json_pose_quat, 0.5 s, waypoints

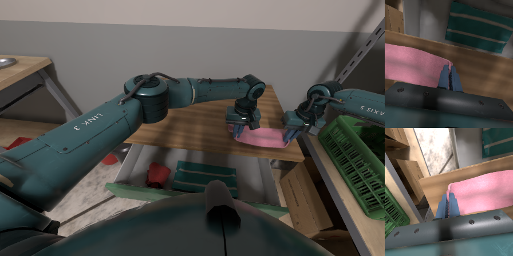R 511 -305 852, -1 1 -100, 0 100 1, 5. L 506 -108 853, -2 -2 -100, 0 100 -2, 4. Base. Camera 108 12 1295, 67 10 -73, 15 -99 0
{"right": {"position": [0.511, -0.305, 0.852], "rotation": [0.005, 0.002, -1.000, -0.007], "gripper": 0.005}, "left": {"position": [0.506, -0.108, 0.853], "rotation": [0.009, 0.002, -1.000, 0.009], "gripper": 0.004}, "base": [0.000, 0.000, 0.000]}

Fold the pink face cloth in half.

{"right": {"position": [0.511, -0.305, 0.853], "rotation": [0.006, 0.002, -1.000, -0.001], "gripper": 0.000}, "left": {"position": [0.506, -0.108, 0.856], "rotation": [0.009, 0.001, -1.000, 0.003], "gripper": 0.001}, "base": [0.001, 0.000, 0.000]}
